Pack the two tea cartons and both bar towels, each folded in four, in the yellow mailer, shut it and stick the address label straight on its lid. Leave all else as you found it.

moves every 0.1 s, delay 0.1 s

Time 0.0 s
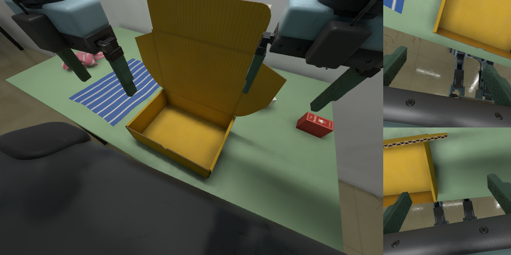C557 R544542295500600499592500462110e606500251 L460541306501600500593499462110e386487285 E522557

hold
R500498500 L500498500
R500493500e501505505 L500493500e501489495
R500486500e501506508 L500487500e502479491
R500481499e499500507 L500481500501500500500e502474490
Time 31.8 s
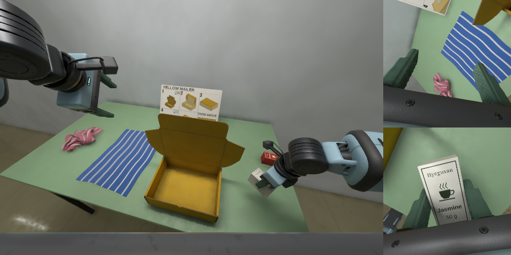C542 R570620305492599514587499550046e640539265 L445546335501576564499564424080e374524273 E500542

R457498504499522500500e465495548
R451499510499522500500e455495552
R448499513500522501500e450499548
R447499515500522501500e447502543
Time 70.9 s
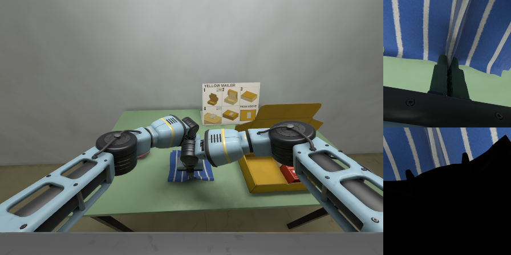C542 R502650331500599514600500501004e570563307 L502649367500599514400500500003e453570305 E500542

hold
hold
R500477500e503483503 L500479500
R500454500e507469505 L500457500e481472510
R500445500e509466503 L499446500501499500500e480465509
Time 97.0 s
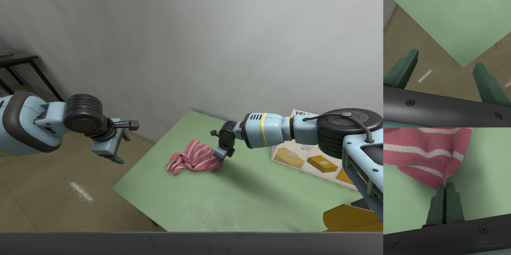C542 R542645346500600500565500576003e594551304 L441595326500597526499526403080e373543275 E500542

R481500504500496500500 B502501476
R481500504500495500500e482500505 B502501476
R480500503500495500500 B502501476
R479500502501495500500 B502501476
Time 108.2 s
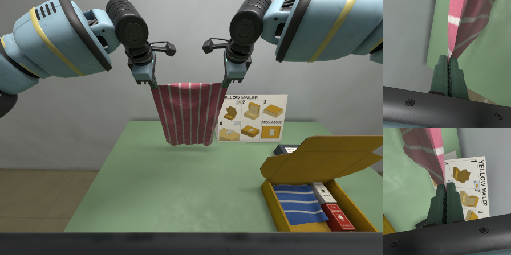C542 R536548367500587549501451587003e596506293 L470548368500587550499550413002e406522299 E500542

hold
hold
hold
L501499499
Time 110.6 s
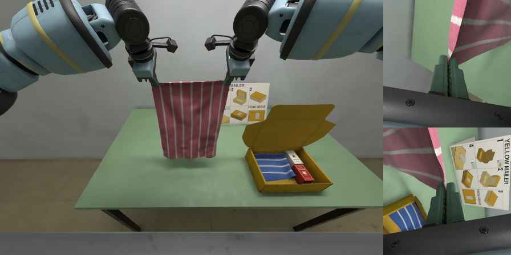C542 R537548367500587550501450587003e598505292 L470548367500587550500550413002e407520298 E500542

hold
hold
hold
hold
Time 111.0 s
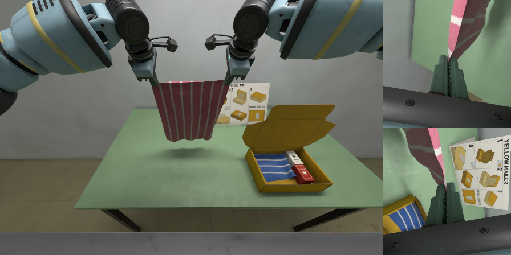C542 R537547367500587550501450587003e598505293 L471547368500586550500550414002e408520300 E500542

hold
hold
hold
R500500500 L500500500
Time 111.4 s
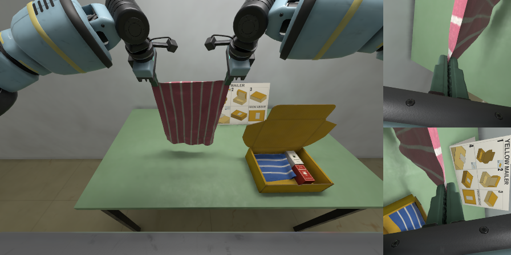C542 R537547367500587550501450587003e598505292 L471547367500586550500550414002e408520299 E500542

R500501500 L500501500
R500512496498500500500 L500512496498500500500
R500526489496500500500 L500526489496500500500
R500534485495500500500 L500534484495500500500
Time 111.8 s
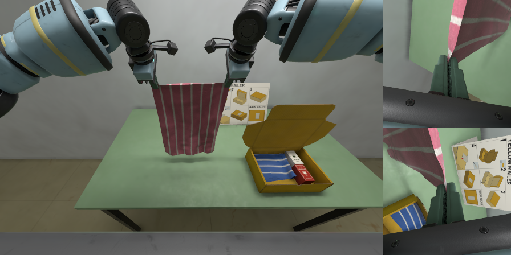C542 R537551366500588548501452588003e598506293 L471551366500587548500548413002e407521299 E500542

R500534484495500500500 L500535483495500500500
R500534480494500500500e507509501 L500534480494500500500
R500534476493500500500e507507500 L500533476493500500500
R500532473492500500500e507508500 L500532473492500500500
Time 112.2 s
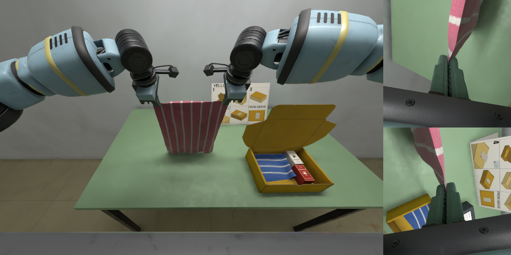C542 R537566357500591541501459591003e601511293 L471566358500591541500541409002e403528299 E500542

R500532470491500500500e507510501 L500533470491500500500
R500530469491500500500e506509501 L500530469491500500500
R500531469490500500500e506510501 L499531468490500500500
R500530468491500500500 L500529467490500500500
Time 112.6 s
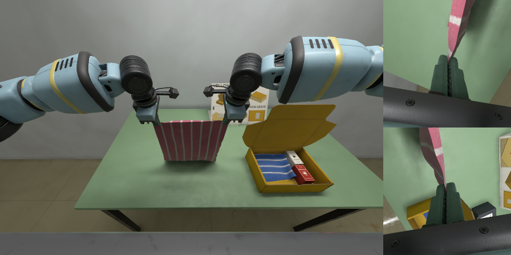C542 R537580344500596529501471596003e604515294 L470580345500596529500529404002e400534298 E500542

R500528467491500500500 L500528467491500500500
R500529466491500500500 L500528465491500500500e494510498
R500526466491500500500 L500526465491500500500
R500525465491500500500e503508501 L500525465491500500500
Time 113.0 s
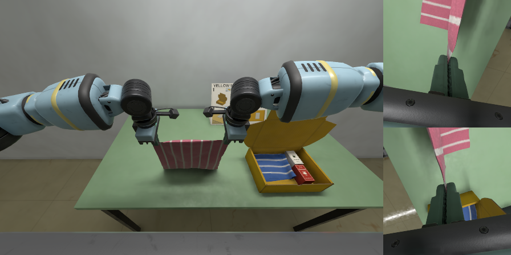C542 R537592330500599516501484599003e607520294 L470592330500599516500516401002e397539297 E500542

R499524464492500500500e502507501 L500524464492500500500
R499525464492500500500e502510502 L500524464492500500500
R500525464492500500500e502513503 L500524464492500500500
R500516475494499500500e501509502 L500516475494500500500
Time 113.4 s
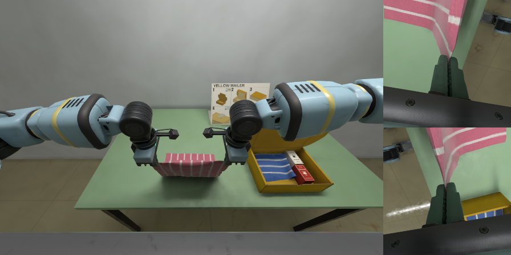C542 R537603314500600504501496600003e608524295 L470603314500600504500504400002e395544296 E500542

R500507490e500504501 L500507490
hold
L500500500
hold
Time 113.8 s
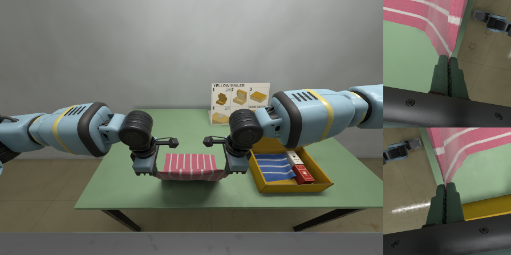C542 R536606309500600500500500600003e608526295 L470606310500600501500501400002e394547296 E500542

hold
L499500501
R500500501 L499501502
L499501501499500500500
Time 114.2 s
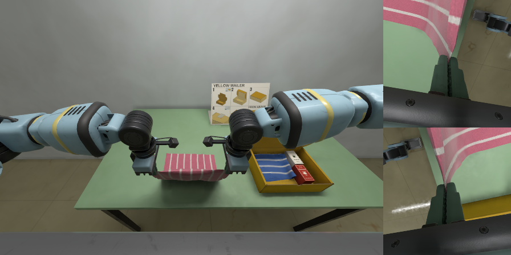C542 R536606309500600500500500600003e608526295 L470606310500600501500501400002e394547296 E500542

hold
hold
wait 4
R498513518503501500500 L498513519503501500500
R497526536506502500500 L497526539506502500500
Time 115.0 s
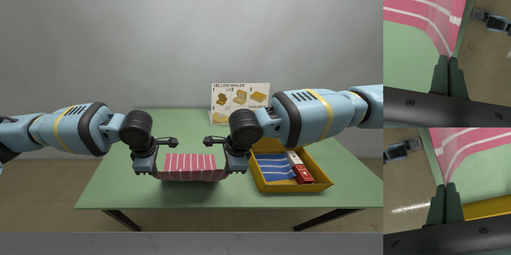C542 R536606310500600500500500600003e608526295 L470606310500600500500500400002e394547296 E500542

R496532543507502500500 L496532547507502500500
R496530543507501500500e485515510 L496531547508501500500
R497530541508501500500e484515510 L497531543508501500500
R498530539508501500500e485518509 L498530541508502499500
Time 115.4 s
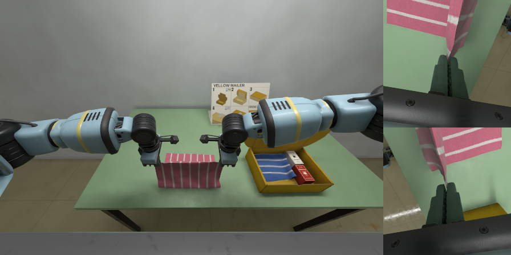C542 R535619326501600509503491600003e603533300 L468619328500600509498509400002e396553296 E500542

R499532535507501500500e486521508 L498532537508501499500
R499531533507501500500e487520506 L499532534508501500500
R500532528507500500500e488521506 L500533529507501500500
R501533525507500500500e488521505 L501533525507500500500
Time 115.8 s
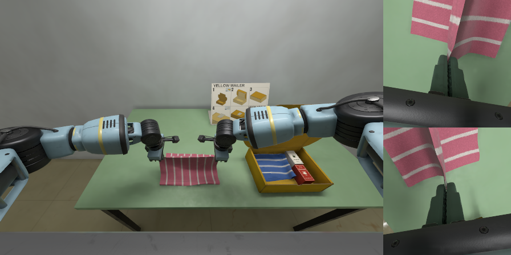C542 R534630340501598518504482598003e596542304 L468630343501598518496518402002e401560298 E500542

R501533524507500500500 L501533524507500500500
R501531525507500500500 L501531525507500499500
R501533524507500500500 L501533524506500499500e516516502
R501531523507500500523 L500531522506500500523
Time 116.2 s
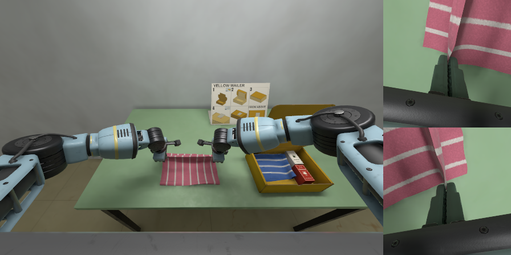C542 R535646352501596528504472596003e591552305 L468646355501596529496529404002e406568299 E500542

R501518515 L501519514505500500500
R500505505502500500500
R500499500502500500500 L500502499501500500500
R500500499 L500501499501500500500
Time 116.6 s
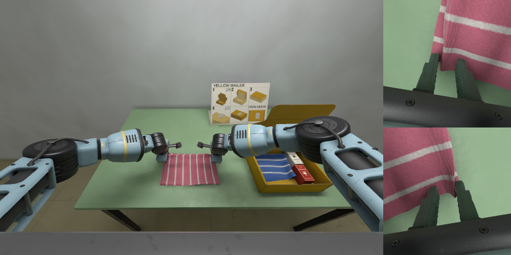C542 R535655359501594534504466594025e587558305 L468654362501594534496534406025e411572300 E500542

hold
R500495500 L500497498
R502478494 L498480494
R505461487498500500540e517470498 L495461488498500500540
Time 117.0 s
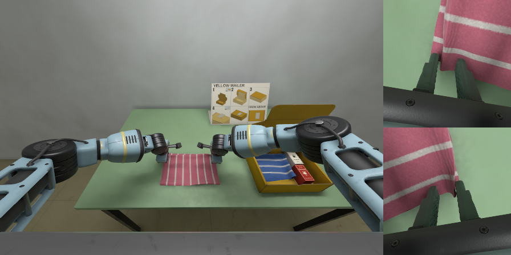C542 R535654358501594535504465594026e588558305 L468654361501594535496535406025e410571299 E500542

R507455475494500500540 L491454476494500500540
R509458463491500500540 L489458464491500500540
R510460456489500500538 L487461457489500501533
R510460454488500500500e526471488 L486460454488500501500e474475489
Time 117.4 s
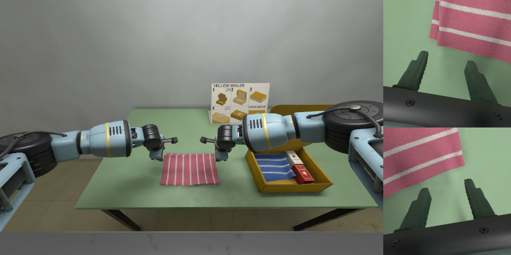C542 R537639351501595530504470595050e597545303 L465639354501595530496530405054e400562298 E500542

R511461452487500501500e524472486 L486460452487500500500e475475488
R510464454488500501500 L487463455487500500500e478479487
R506477471492500500500 L492477472
R502492490 L497492490
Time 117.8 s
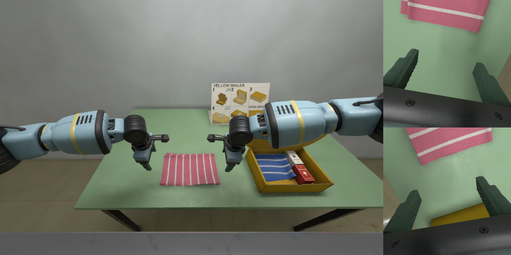C542 R542619328500599512504488599081e608533297 L459619332501599512496512401080e389552292 E500542

L499501499498500500500
hold
hold
hold
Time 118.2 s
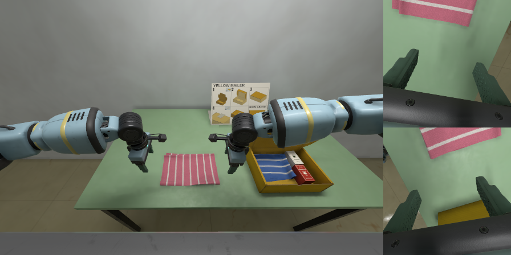C542 R543617326500600509504491600081e609532296 L458618329501600509496509401080e388551291 E500542

hold
R489508499499511501500 L512507511499511501500
R478514498499523501500 L524514522499523501500
R473517498498527501500 L529518526498527501500
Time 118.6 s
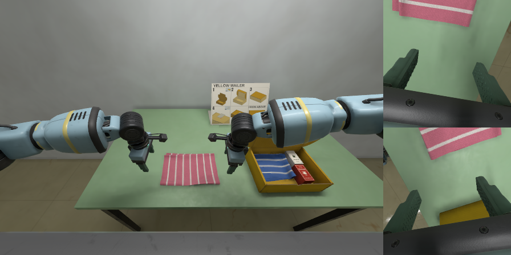C542 R541618326500600508511492599081e608533298 L460618332501600509489509401080e390552293 E500542

R473516498498527502500 L528516525499527501500
R474516497499527502500 L528516524499527501500
R474516497499527501500e474511511 L528516525499527501500
R474516497498526501500e474511510 L527516525499527501500
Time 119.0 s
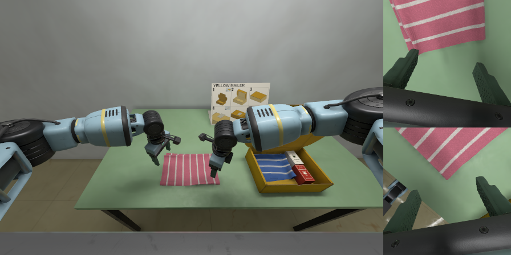C542 R530626324502600505550494587081e597539303 L472626342502600505451505413080e405556301 E500542

R474517498498526502500e475514508 L527517525499527501500
R474516498499527502500 L527516525499527501500
R473516497499527502500 L528515525500527501500
R474517497499527502500 L528517525499526501500
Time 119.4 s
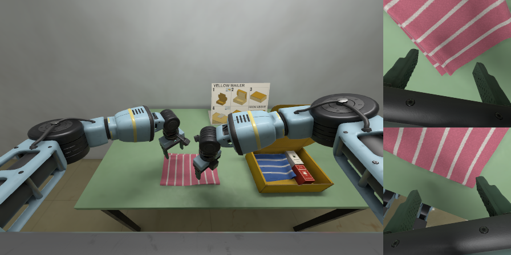C542 R518633323502600502580497560081e585544307 L484633353501600502420502440080e423560306 E500542

R474519499499527501500 L527519524499527501500
R476526502499527501500e474520502 L525525515500527501500
R478534505499525501500e474525500 L522532505501526500500
R484536505500520501500e479526498 L516534499501521500500
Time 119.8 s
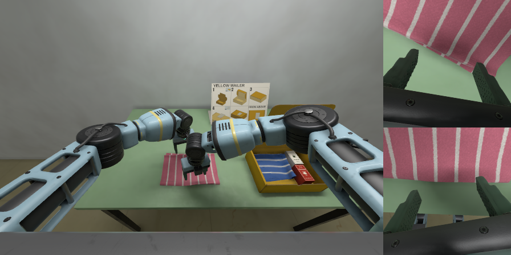C542 R507642323501600500597499523081e574553308 L496642362500600500403500476080e445566307 E500542

R490532504501514501500 L510530497501514500500
R495525503501507500500 L505524498500507500500
R499518501500502500500 L502518499
R500509500 L501509500
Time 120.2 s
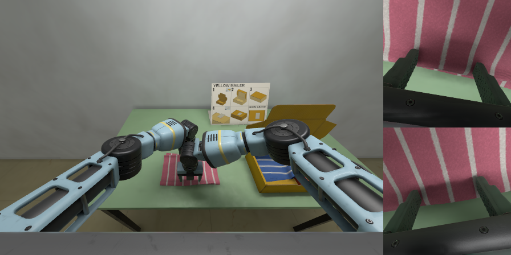C542 R502656325500600500600500501081e567563307 L501655361500600499400500499080e457574303 E500542

L500504500501500500500
hold
hold
R501503500500499500490 L500504500499499500490
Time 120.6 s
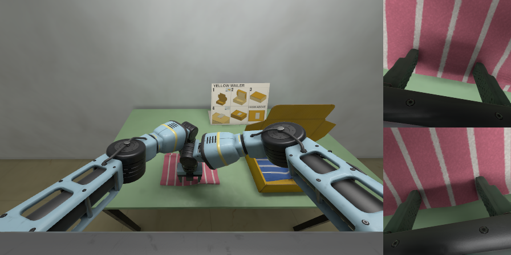C542 R502657325500600500600500500081e566564307 L501656361500600501400500499080e459575303 E500542

R501503500500499500490 L500503500499499500490
R501503501500499500490 L499503500500499500490
R501503501500499500490 L498503500500499500490
R501503501500499500490 L499503500500499500490
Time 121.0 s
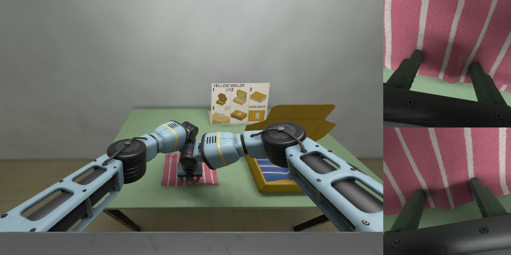C542 R501657325500600500600500501067e566564307 L501656361500600500400500498070e459575302 E500542

R501503500500499500490 L499503500499499500490
R501503500500499500490 L499503499499499500490
R501503501500499500490 L500503499500499500490
R501502501500499500490 L499503499500500500490
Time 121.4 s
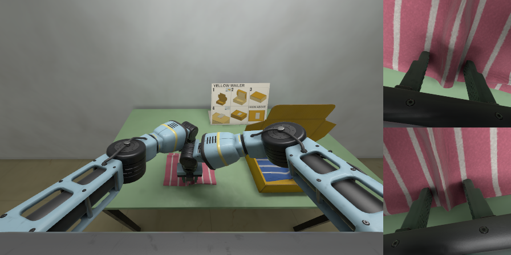C542 R501657325500600500600500502048e566564307 L501656361500600500400500497050e459575302 E500542

R501502500500500500490 L499502500499500500490
R501502500500500500490 L499502500499500500490
R501502501500500500490 L500502499500500500490
R501502501500500500490 L499502499500501500490
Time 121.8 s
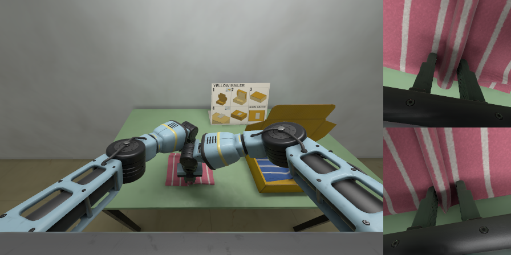C542 R501657325500600500600500502028e566564307 L501656361500600500400500497031e458575302 E500542

R500501500500501500490 L499501500499501500490
R501495500500501500491 L500495499499500500490
R501488500500500500494 L500488499500500500492
R500483501 L499483500500500500493
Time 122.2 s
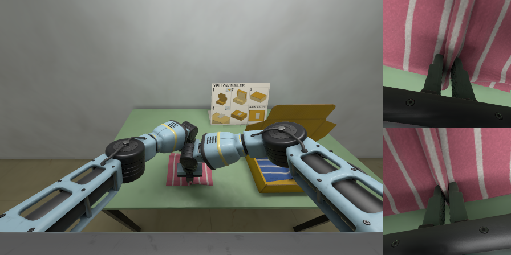C542 R501657325500600500600500501009e567564307 L501656361500600500400500499014e457574303 E500542

R499484499 L500484500500500500494e493487505
R500491499 L500491499499500500494
L500497500499500500494
hold
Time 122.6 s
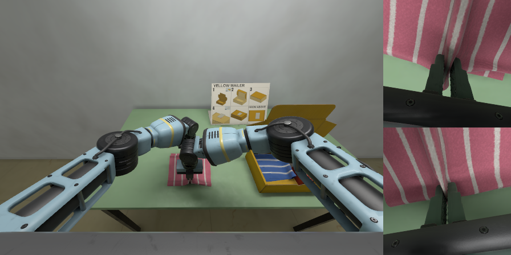C542 R502650325500600501600500501005e568560308 L501649361500600500400500499011e453570305 E500542

hold
hold
hold
hold
R500501499 L499502499
